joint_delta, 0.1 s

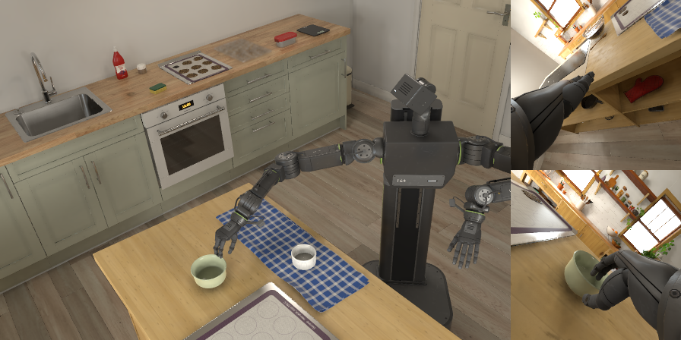R joints 32 82 -25 70 53 -41 33, 528 -704 988, 30 -22 -93, 74 -56 37, 34, tips 13 16 104, 20 62 105, 5 63 106, -8 34 56, -18 33 50. L joints 101 48 -94 121 62 -66 61, 510 98 1009, 8 -3 -100, -94 34 -9, 25, tips 46 -87 62, 23 -121 81, 3 -128 86, -15 -122 82, -34 -103 71. Torso joints 674. Camera 1780 -265 2217, -81 -19 -56, -16 98 -10

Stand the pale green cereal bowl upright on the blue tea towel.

R510455494451478526477499t500500500i500500500m500499500r500500499l500500500 L500501500501500500500501t500500500i500500500m500500500r500500501l500500500
